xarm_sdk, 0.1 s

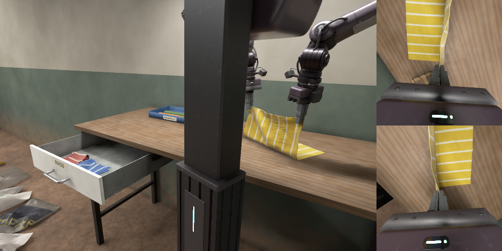R 276 -61 1002, 10 11 -99, 96 -26 7, 2. L 345 193 1000, 2 -15 -99, -96 26 -6, 2. Base. Camera -516 -378 1202, 62 73 -28, 76 -65 0
right.set_servo_cartesian([276.4, -61.3, 1001.9, 176.2, -7.8, 75.7])
right.set_gripper_position(15)
left.set_servo_cartesian([345.5, 193.3, 1000.5, -176.4, -8.3, -105.3])
left.set_gripper_position(15)
base.move(0.0, 0.0, 0.0)

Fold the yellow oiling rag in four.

right.set_servo_cartesian([297.2, -67.0, 993.9, 178.1, -7.9, 75.2])
right.set_gripper_position(0)
left.set_servo_cartesian([367.0, 187.7, 993.3, -178.5, -8.2, -105.1])
left.set_gripper_position(0)
